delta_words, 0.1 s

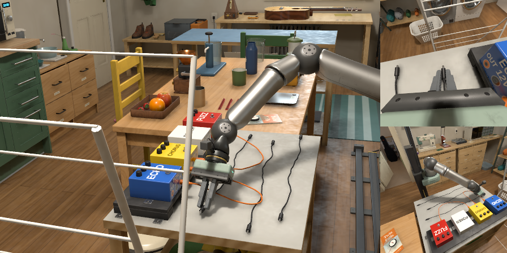R 13 680 1157, -30 71 -64, -90 0 43, 11. Base. Camera 712, -1 36 93, 100 4 0

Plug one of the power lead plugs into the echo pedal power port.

R left 2 up 40 away 2 cw 8 close 11
